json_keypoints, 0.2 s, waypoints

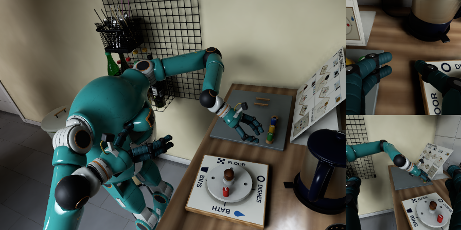R 343 -217 354, 22 97 -7, 98 -21 4, 126, tips 0 -75 146, 12 74 147, -12 74 147. L 583 118 120, 80 -1 -60, -1 -100 0, 34, tips 0 26 146, 12 -25 147, -12 -25 147. Base. Camera 686 -606 777, -43 68 -59, 89 44 -15
{"right": {"points": [317.3, -334.1, 362.3, 272.1, -201.5, 350.6, 414.6, -233.0, 356.7], "thumb": [0.0, -74.9, 145.6], "index": [11.5, 73.6, 146.7], "middle": [-11.5, 73.6, 146.7]}, "left": {"points": [487.4, 119.8, 192.6, 582.9, 91.5, 120.5, 583.6, 145.5, 120.4], "thumb": [0.0, 26.0, 145.7], "index": [11.5, -24.9, 146.5], "middle": [-11.5, -25.3, 146.6]}, "base": [0.0, 0.0, 0.000]}

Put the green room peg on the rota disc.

{"right": {"points": [318.5, -334.4, 361.6, 272.7, -202.0, 350.2, 415.4, -232.8, 356.3]}, "left": {"points": [506.5, 155.0, 176.1, 606.1, 155.9, 103.8, 590.8, 208.7, 104.2], "thumb": [0.0, 26.2, 145.7], "index": [11.5, -24.7, 146.6], "middle": [-11.5, -25.0, 146.5]}, "base": [0.2, 0.0, 0.000]}
